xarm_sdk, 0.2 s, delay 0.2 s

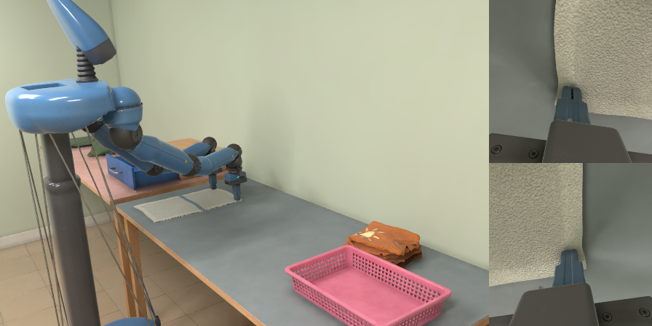R 655 36 16, 0 0 -100, 100 0 0, 0. L 654 266 16, 1 0 -100, -100 -1 -1, 1. Base. Camera -452 -1856 759, 51 82 -25, 84 -54 -6
right.set_servo_cartesian([655.2, 35.7, 15.8, 179.8, 0.1, 90.3])
right.set_gripper_position(0)
left.set_servo_cartesian([654.5, 265.8, 15.6, -179.2, -0.1, -89.7])
left.set_gripper_position(6)
base.move(0.0, 0.0, 0.0)

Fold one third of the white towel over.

right.set_servo_cartesian([653.3, 35.2, 20.9, 180.7, 0.0, 90.3])
right.set_gripper_position(291)
left.set_servo_cartesian([653.4, 266.9, 22.1, -180.7, -0.1, -89.7])
left.set_gripper_position(282)
base.move(-0.1, -0.1, 0.0)
